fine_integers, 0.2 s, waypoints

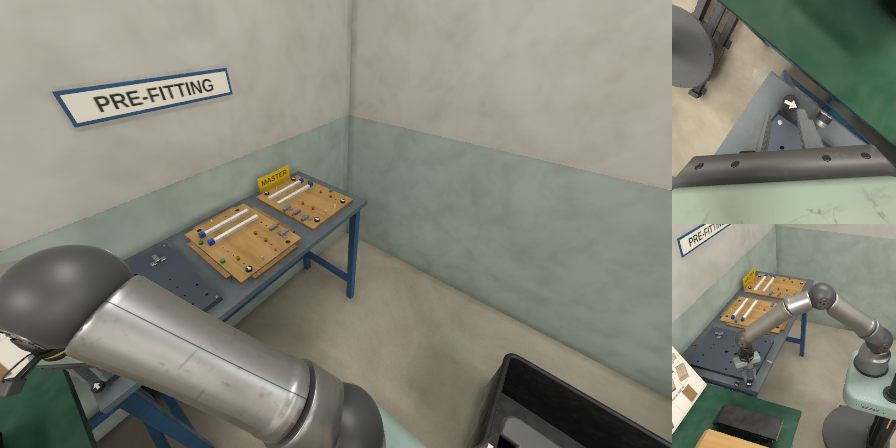R 562 253 33, -6 6 -100, 74 67 0, 33. Base. Camera -14 85 674, 49 -60 -63, -78 -63 0
56231,25325,3311,-12441,-28013,-523,3290,0,0,0

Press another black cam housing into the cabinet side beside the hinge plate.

56224,26595,2711,-12897,-27725,-602,3290,0,-2,-1
